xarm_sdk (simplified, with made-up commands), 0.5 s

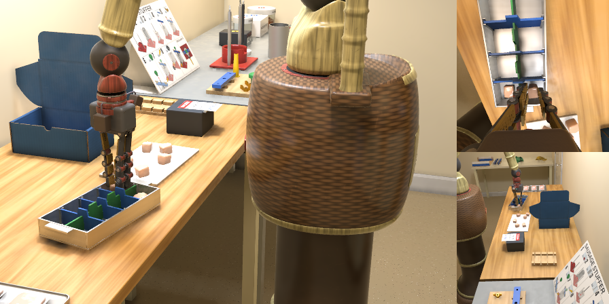R 478 170 57, -1 0 -100, 93 -38 0, 23. Camera 51 1584 673, 11 -93 -35, -99 -13 1
arm.set_servo_cartesian([477.6, 170.1, 56.6, -179.8, 0.3, 67.8])
arm.set_gripper_position(147)

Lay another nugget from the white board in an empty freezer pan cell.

arm.set_servo_cartesian([477.7, 170.2, 44.3, -180.2, 0.2, 67.3])
arm.set_gripper_position(146)
